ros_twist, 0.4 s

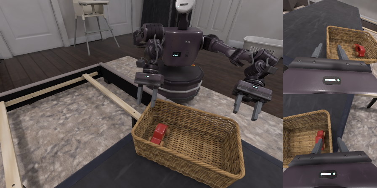R 764 -276 465, 54 -13 -83, -40 -91 -12, 50. L 834 80 483, 76 -48 -43, -48 -87 12, 49. Camera 1211 -286 829, -81 -2 -58, -2 100 1

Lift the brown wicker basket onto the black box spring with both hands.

right_twist: {linear: {x: -0.119, y: 0.029, z: 0.082}, angular: {x: 0.00, y: 0.00, z: 0.00}}
right_gripper: {position: 0.050}
left_twist: {linear: {x: -0.103, y: 0.065, z: 0.079}, angular: {x: 0.00, y: 0.00, z: 0.00}}
left_gripper: {position: 0.049}
